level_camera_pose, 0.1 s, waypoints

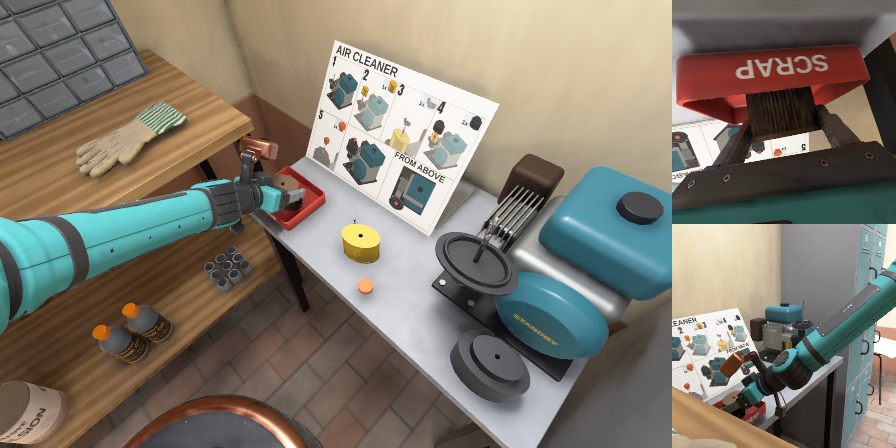R -175 590 555, 40 59 70, -87 0 50, 83. Camera 1363, -7 80 59, 100 8 0
R456648389540559570413500550083

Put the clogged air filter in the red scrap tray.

R456647389541559570413500550071
